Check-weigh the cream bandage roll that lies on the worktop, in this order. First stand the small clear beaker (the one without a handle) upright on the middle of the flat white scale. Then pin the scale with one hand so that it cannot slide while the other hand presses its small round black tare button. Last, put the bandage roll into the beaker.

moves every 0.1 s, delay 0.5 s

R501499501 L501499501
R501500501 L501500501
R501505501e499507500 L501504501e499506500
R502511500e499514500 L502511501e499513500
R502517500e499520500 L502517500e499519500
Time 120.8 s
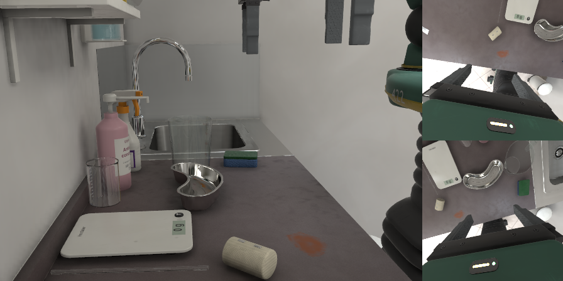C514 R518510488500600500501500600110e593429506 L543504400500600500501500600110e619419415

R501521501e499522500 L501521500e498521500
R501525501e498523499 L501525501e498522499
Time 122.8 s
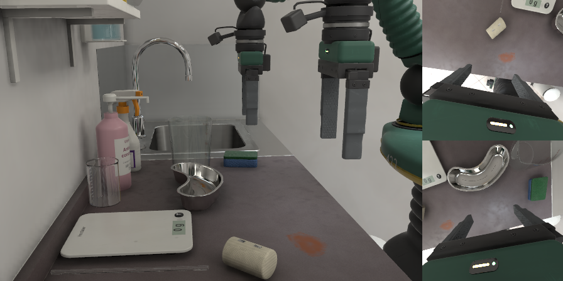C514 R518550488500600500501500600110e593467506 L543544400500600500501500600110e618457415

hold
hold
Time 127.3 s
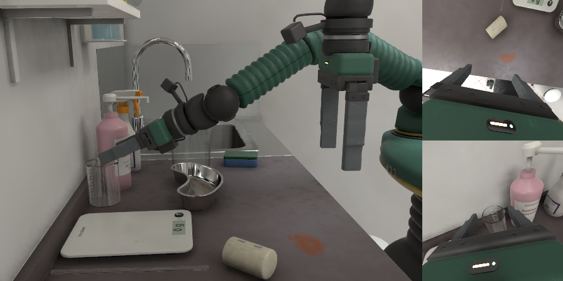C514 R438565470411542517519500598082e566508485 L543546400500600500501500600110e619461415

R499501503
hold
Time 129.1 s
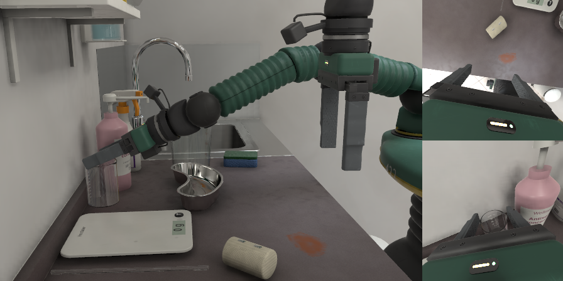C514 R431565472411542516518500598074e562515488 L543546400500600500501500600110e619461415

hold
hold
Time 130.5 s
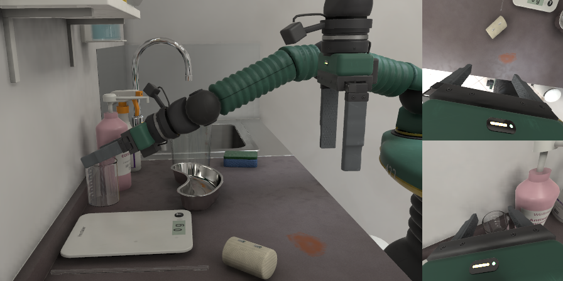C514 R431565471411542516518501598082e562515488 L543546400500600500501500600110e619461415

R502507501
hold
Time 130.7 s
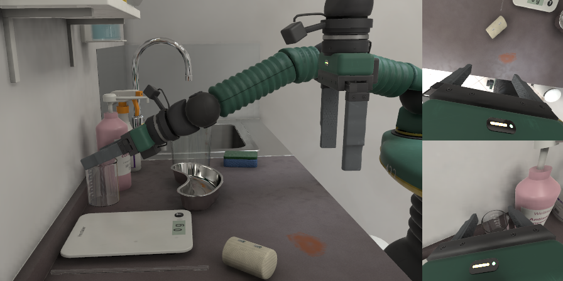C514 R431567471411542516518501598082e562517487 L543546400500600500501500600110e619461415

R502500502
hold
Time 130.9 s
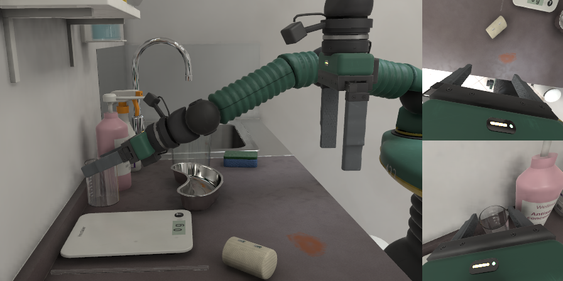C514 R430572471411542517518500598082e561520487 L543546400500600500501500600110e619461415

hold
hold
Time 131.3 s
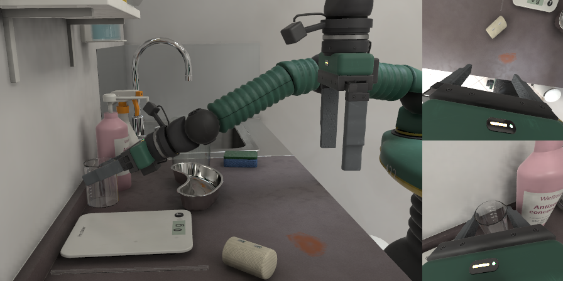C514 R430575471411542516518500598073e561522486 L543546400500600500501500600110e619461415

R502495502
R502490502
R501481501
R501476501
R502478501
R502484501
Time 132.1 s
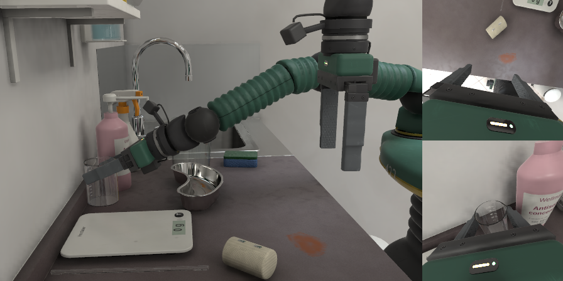C514 R430573471411542517518500598073e561519487 L543546400500600500501500600110e619461415

hold
hold
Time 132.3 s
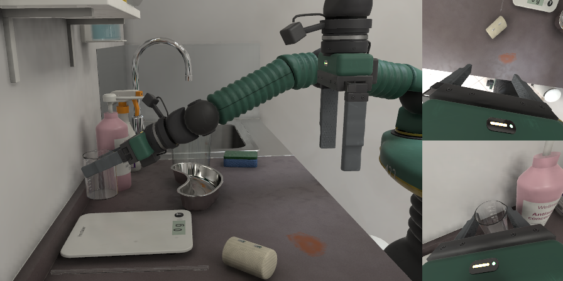C514 R430568471411542517518500598073e562517487 L543546400500600500501500600110e619461415

R506498493500497500500 L497500501500503501460
R510497483500492500500 L490502501500507502460
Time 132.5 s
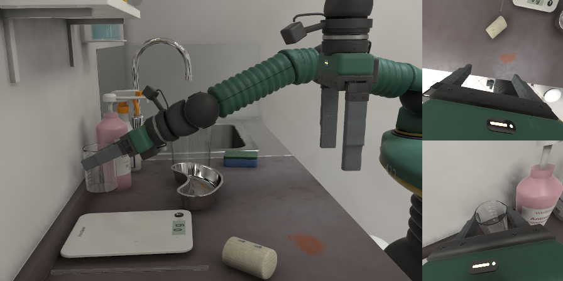C514 R430565471411542517518500598073e562516488 L543546400500600500501500600110e619461415

R515496470500487500500e509480497 L481505501500513504460
R520497459500483500500e511479494 L474508501501518506460
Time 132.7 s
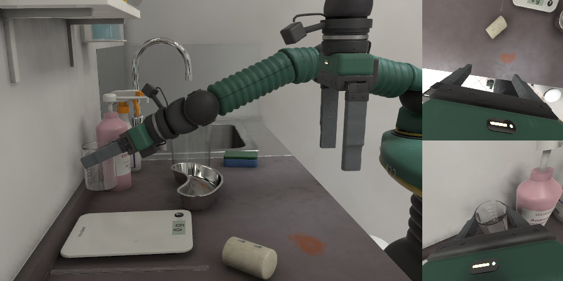C514 R430565471411542517518500598073e562516488 L543546400500600500501500600110e619461415

R523497452500480500500e513480491 L467511501501523507460
R525497450500479500500e509483499 L463511501502526508460
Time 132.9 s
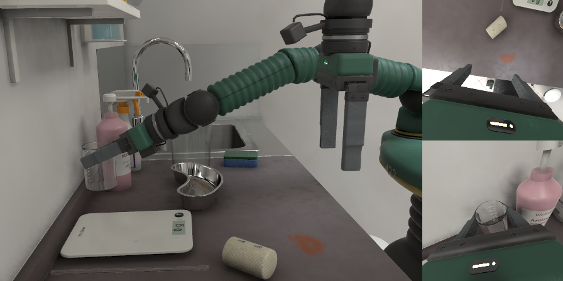C514 R431565470411542515517500599073e562515487 L543546400500600500503500600105e618461415

R527499449500478499500 L461512502503527508460
R526499450499478499500 L460512503503527508467
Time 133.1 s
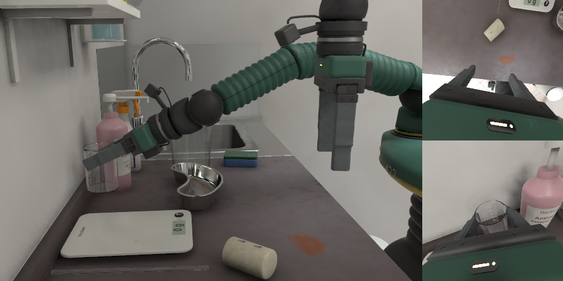C514 R433565464410542507508500600073e564511486 L538548400497600500512500599077e616461414

R524497452499479500500 L461512504504527507500
R522497457499481501500 L461512504505527507500
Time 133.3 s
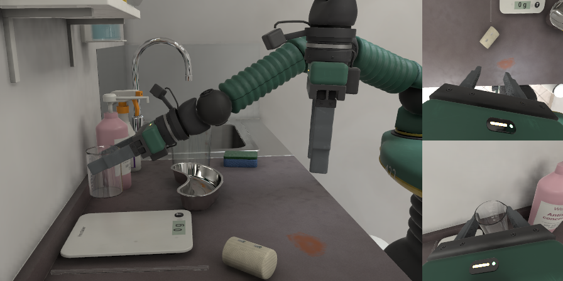C514 R438564453409542494493500600073e567506484 L532550400493600502528500596048e611463414

R515504470499487501500 L462512503506527507500
R508512485500493501500 L463511503506526506500
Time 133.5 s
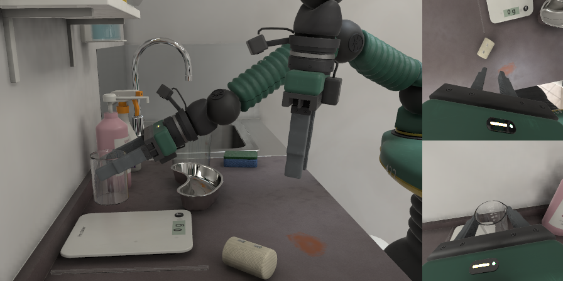C514 R443565442412543480477499597073e568503486 L523553400489599507546499589019e605465412

R503513495500497500500 L466510503506524505500
R501509500499499500500 L471509503505521504500
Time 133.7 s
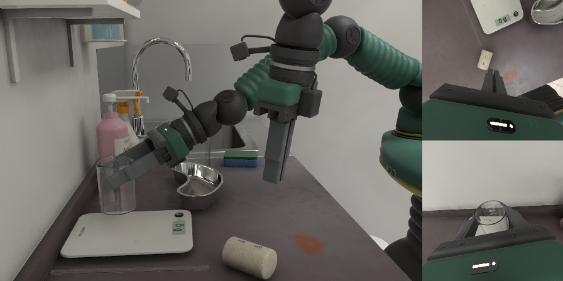C514 R449565431416543466463500593073e567502491 L514556401486598512563499578000e598468409

R501503502 L480506502504515503500
R502500502500500500523 L488502502503509502500
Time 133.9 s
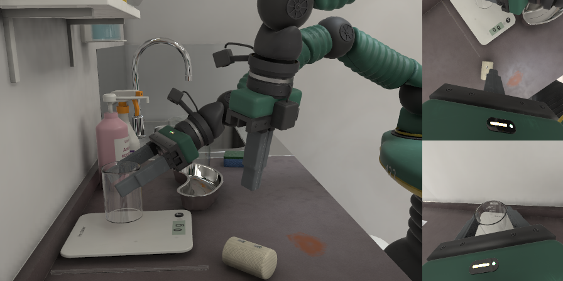C514 R452566424420543458453500588073e565503494 L506559401485597519577499563000e590472405

L495500502502505502500
hold
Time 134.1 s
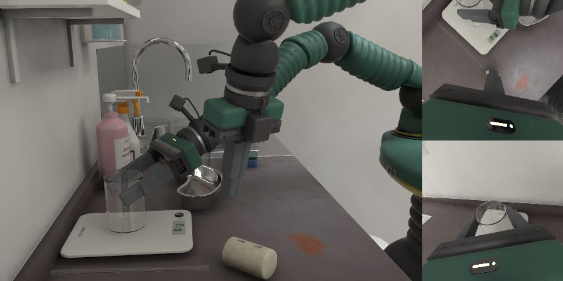C514 R453570422421543456451500587073e563506496 L498562402486596526588499548000e583479401

hold
hold
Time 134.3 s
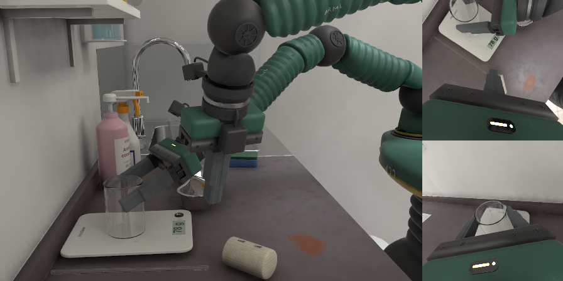C514 R453570422421542455451500587073e562507497 L493564402488595530593499537000e577484398

L501498501
R501499502
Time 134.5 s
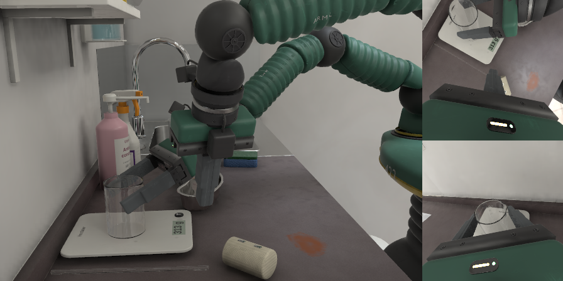C514 R453571422421543455451500587095e562507496 L492564402489594532594500533000e575486397

hold
hold
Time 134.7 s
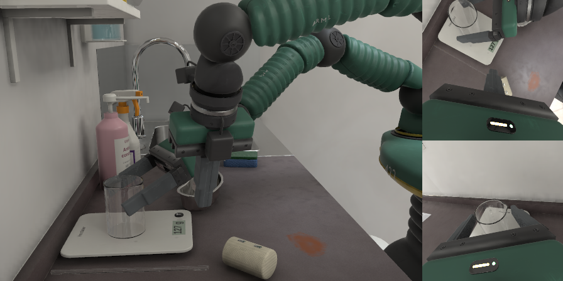C514 R453571422421543456451500587096e563507496 L492564402488594533594500533000e576486397

hold
hold
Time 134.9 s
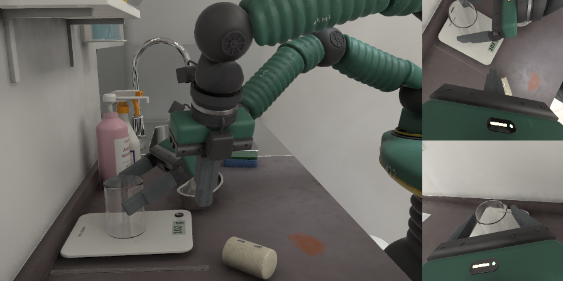C514 R453571422421542456451500587096e563507496 L492564402488594533594500533000e576486397

L502497501
R501498501 L503496502
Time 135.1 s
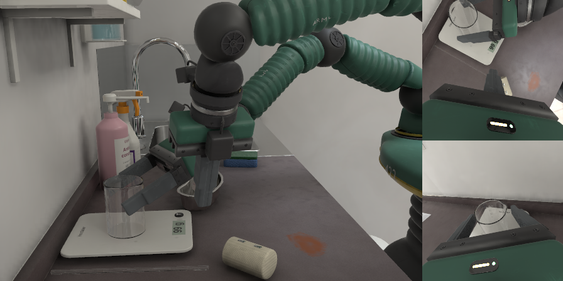C514 R453571422421543456451500587096e562507496 L492564402488594533594500533000e576486397

hold
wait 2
R508497505 L497502504
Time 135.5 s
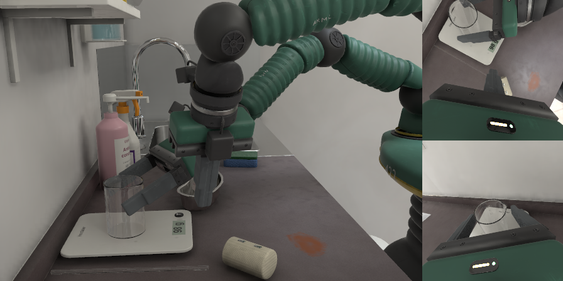C514 R453571422421543456451500587096e562507496 L492564402488594533594500533000e576486397

R516496510 L491506508
R527493516 L486512515
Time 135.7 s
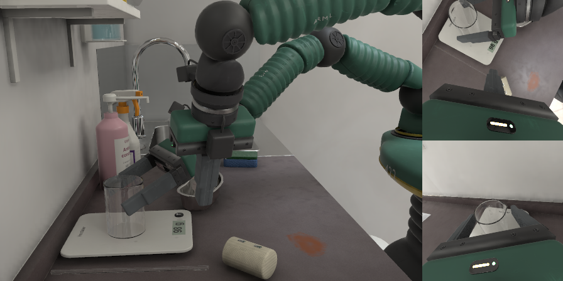C514 R453571422421543456451500587096e562507496 L492563402488594533594500533000e576486397

R535492521500499499460 L482518520
R535497520504494493460 L483523522
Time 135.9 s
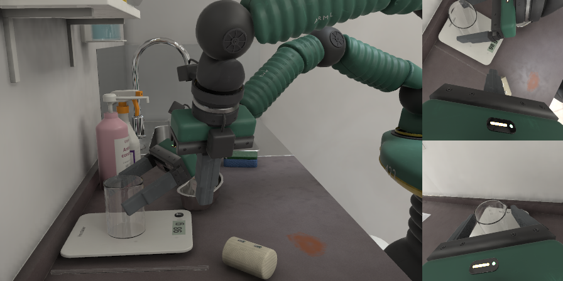C514 R453571422421543456451500587096e562507496 L492563402488594533594500533000e576486397

R530505517509488487460 L487524520
R522510512512484484460 L492519515
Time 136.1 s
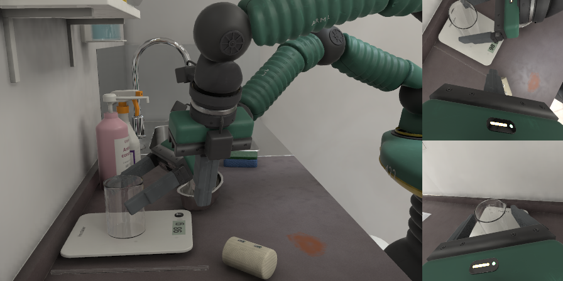C514 R456570424421543456451500587096e563505500 L490565404488594533594500533000e574488398

R516509507513482483460e515489464 L496512510
R514508506514482483460e509501457 L499506505
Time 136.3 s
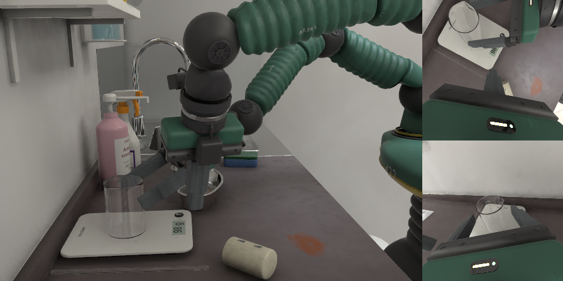C514 R463569428421543456451500587094e564499507 L486569407489594533594500533000e570492399

R514506507516483484464e502513460
R513509510517484486500e495523467
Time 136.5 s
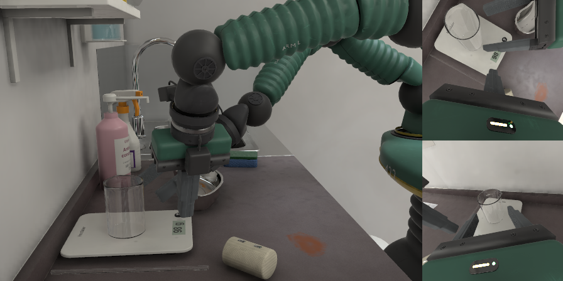C514 R469570432429552452444499583065e568493508 L483575412489594532594500533000e567495400

R511507510515486488500e491528475
R509506507512489492500e490526483 L501498502
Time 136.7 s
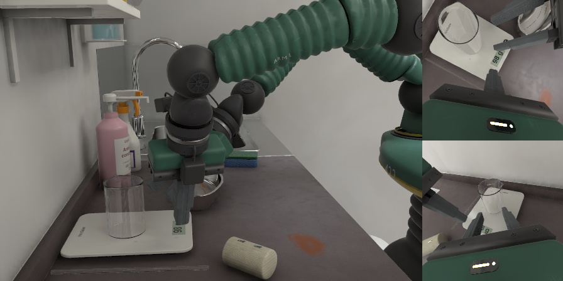C514 R472573434443565450433499575036e571491502 L482578414489594532594500533000e566497401

R507504505508493495500e492521490
R505501503504496497500
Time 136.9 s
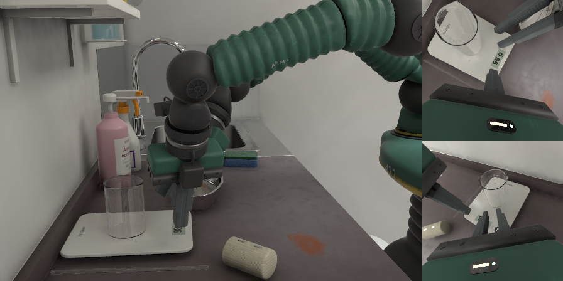C514 R475575435458576451424500565008e572492494 L482579414488594533594500533000e566497401

hold
R502499502
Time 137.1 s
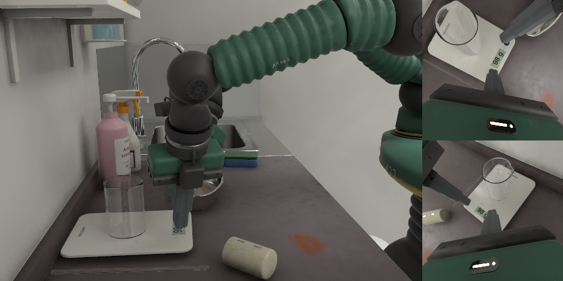C514 R477577437470584456418500557000e570497489 L482579414488594533594500533000e566497401

hold
hold
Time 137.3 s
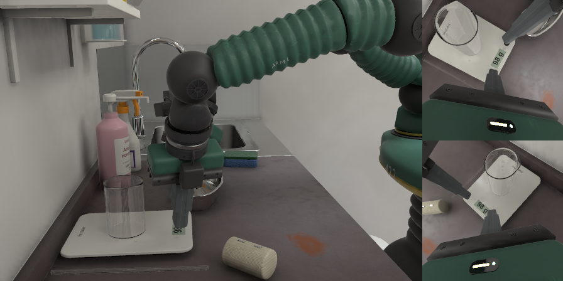C514 R478578438475588460415500552000e569501486 L481579415488594533594500533000e566497401

L501504500
L501510500499500499500
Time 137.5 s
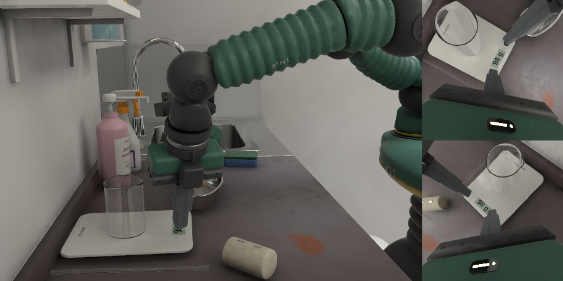C514 R479578438477589461414500551000e569502486 L482578415488594533594500533000e566497402

L501513501
L500512501
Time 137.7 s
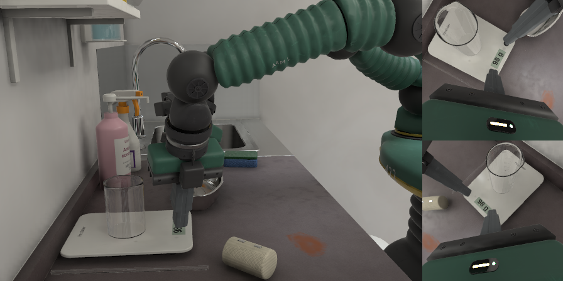C514 R479578438477589461414500551000e569502486 L482578415488594533594500533000e566497401

L501510501
L501507501
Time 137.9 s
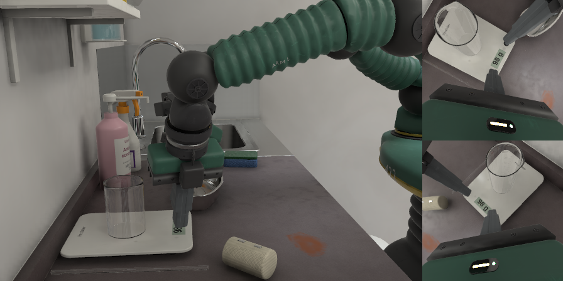C514 R479578438477589461414500551000e569502486 L481579414488594533594500533000e566497401

R501504501 L501503501
R500511502 L501503501
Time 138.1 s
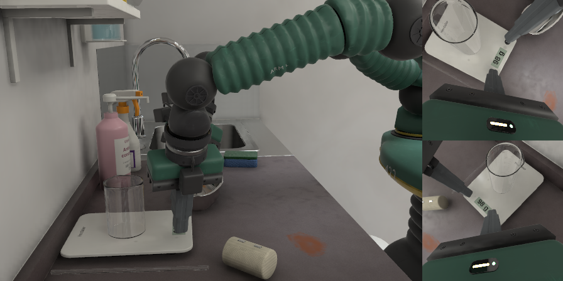C514 R479578438477589461414500551000e569502486 L481582414489594532594500533000e565499402

R499514502
R499512502
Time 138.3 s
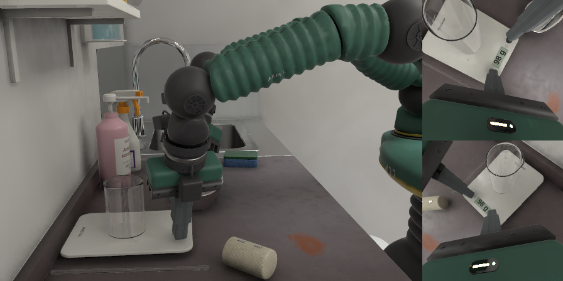C514 R478578438477589461414500551000e569502486 L481585414489594532594499533000e564500401

R500510501
R500508501
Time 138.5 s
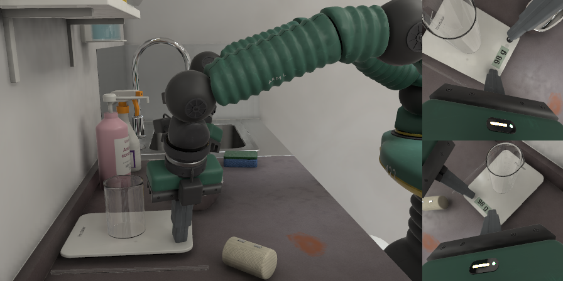C514 R479579438477589461414500551000e568503486 L481585414489594532594500533000e564500401

R500505500
hold
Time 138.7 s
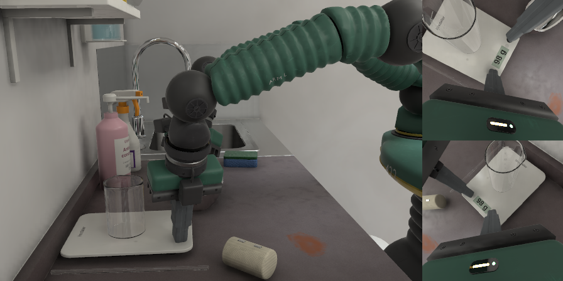C514 R478582438477589461414500551000e568504486 L481585414489594532594500533000e564500401

hold
R501495501
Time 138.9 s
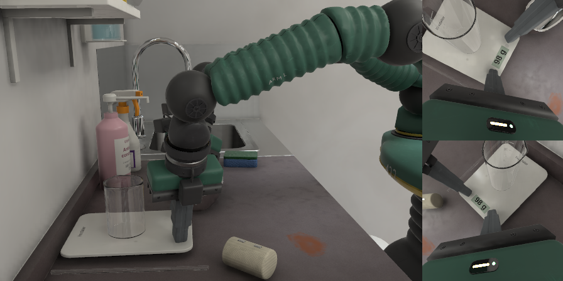C514 R478584438477589461414500551000e567505486 L481585414489594532594500533000e564500401

R502486502500500500540 L501502501
R504474507500498500540 L502495500
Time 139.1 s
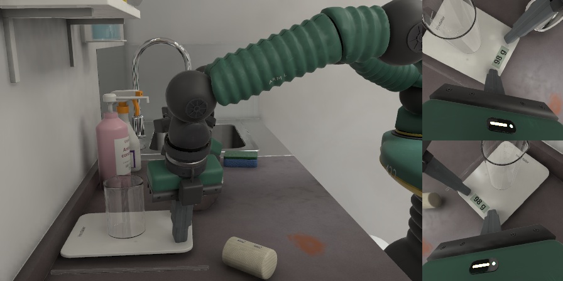C514 R478585438477589461414500551000e567505486 L481585414489594532594500533000e564500401

R508463513500496500540 L503486499500499500540
R516460525500490500540 L506474496497495499540
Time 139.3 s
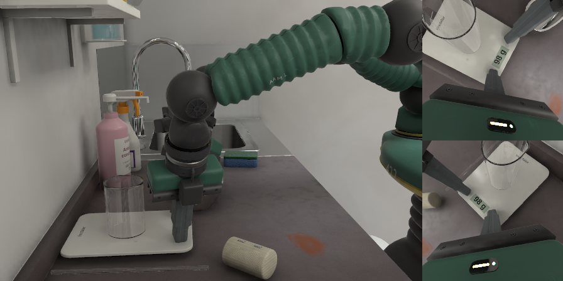C514 R478585438477589461414500551000e567505486 L481585414489594532594500533000e564500401

R524463535500485500540 L513469493492491497540
R527475540500483500531 L520475491487486495540
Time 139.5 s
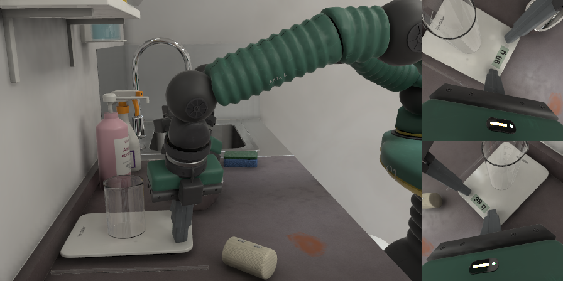C514 R479583439477589461414500551006e568504486 L481585414489594532594500533000e564500401

R526488539500483500500e505482525 L525484489484482492540
R520498531500486500500 L527488487483480489535
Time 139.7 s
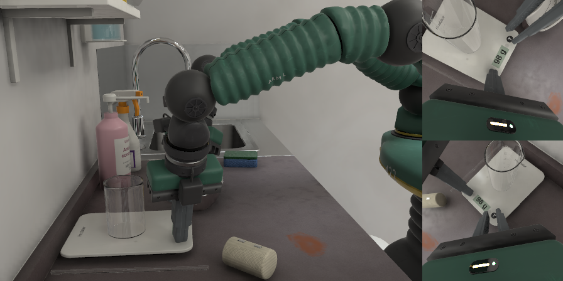C514 R480576441478589460412500548035e570500487 L481584414489594532594500534000e565499401

R514502520500490499500 L528489487484479488500
R507502510 L527490487486480488500
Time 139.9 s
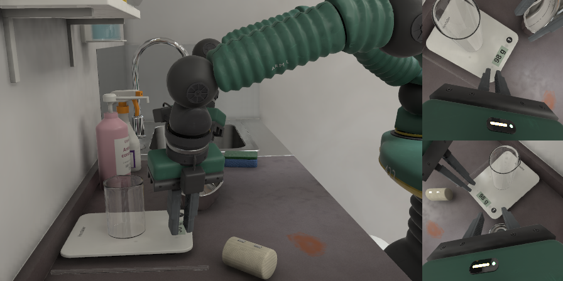C514 R484568448482589458408500539063e573493492 L483577412489596526592500540029e568494403

L524490488488483488500
L518492492491487491500
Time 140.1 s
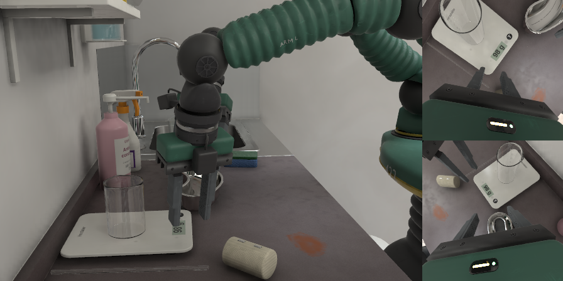C514 R489565456487589456404499527080e575488497 L489574409491599514586500551058e571489408

L513495496494492493500
L508497498497496496500
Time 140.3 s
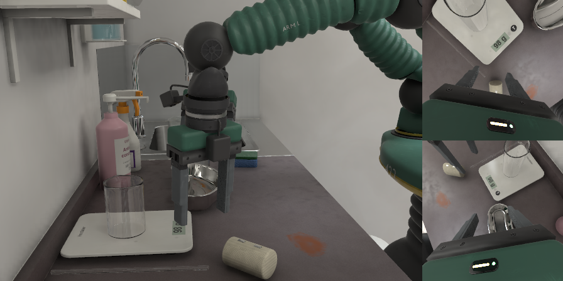C514 R492566461490589455402499520080e575486500 L494572407498600502577500564078e572487413

R502498501
hold
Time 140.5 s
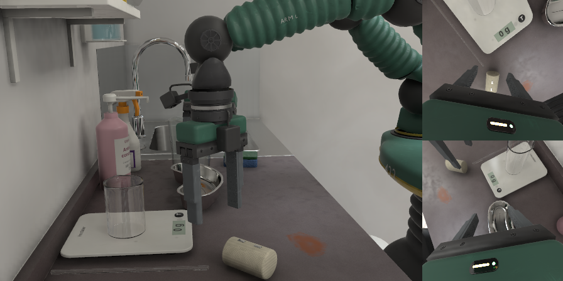C514 R493566461491589455402500519080e575486501 L499570404507600493568500573078e571487416

hold
R501499500
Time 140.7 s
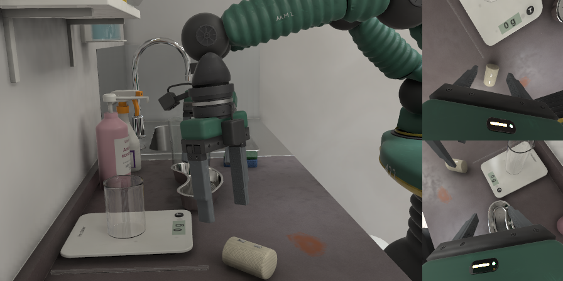C514 R493566461491589455402500519080e575487501 L502569403512599490563500578078e571488417

hold
R501499500
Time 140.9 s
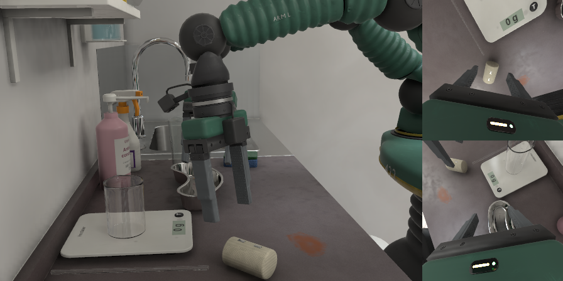C514 R493566461492589455402500519080e575486501 L502569403514598489562500579078e570488417

R501499500 L501500500
R501499500
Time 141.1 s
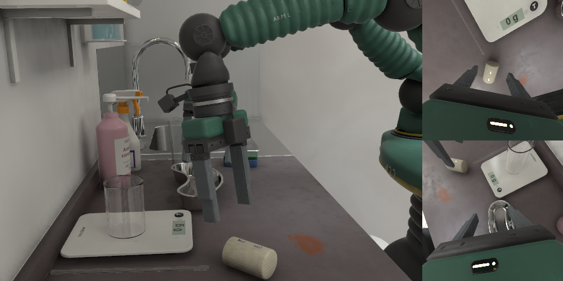C514 R493566461491589455402500519080e575486501 L502569403514598489562500578078e570488417

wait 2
L501504501
L502511500
